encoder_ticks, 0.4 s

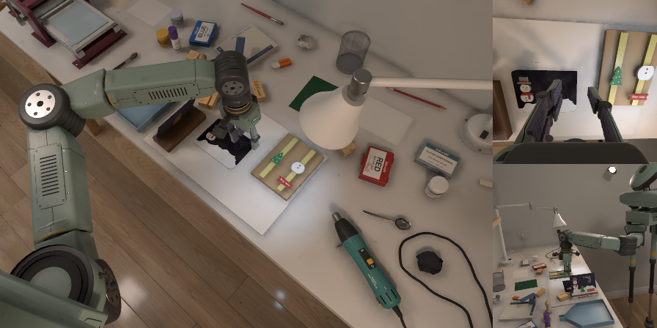R joints -41 100 85 105 79 88 134, 709 -122 826, 4 -7 -100, -33 -94 5, 45. Torso joints 566. Base. Camera 246 -323 1635, 43 19 -88, 34 -94 -4
1581,3182,3010,3246,2952,3051,3576,45,566,0,0,2048

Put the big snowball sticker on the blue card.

1703,3176,3012,3209,2942,3030,3508,45,566,0,0,2048
